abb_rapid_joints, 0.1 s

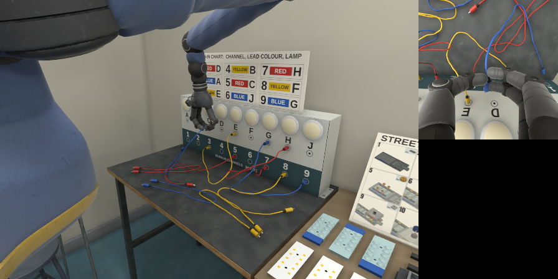R joints 105 28 -117 98 -70 3 97, 826 -146 201, 12 -7 -99, 48 88 0, 0, tips 0 -12 159, 15 7 158, -15 12 160. Torso joints 779. Base. Camera -148 -495 511, 89 31 -33, 32 -95 -1
MoveAbsJ [105.4,27.5,-116.9,97.8,-69.9,2.9,97.3], vmax, fine, tool0;
g_MoveTo 0.0;
Set_thumb [0.0,-12.4,158.6];
Set_index [15.2,6.9,158.4];
Set_middle [-15.2,12.3,160.4];
Set_torso [778.7];
Set_base [0.0,0.0,0.0];

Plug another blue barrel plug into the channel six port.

MoveAbsJ [106.1,33.5,-118.4,103.0,-69.4,1.1,94.1], vmax, fine, tool0;
Set_thumb [0.0,-0.9,151.5];
Set_index [15.2,1.6,154.8];
Set_middle [-15.2,-0.6,154.4];
Set_base [0.1,0.0,0.0];
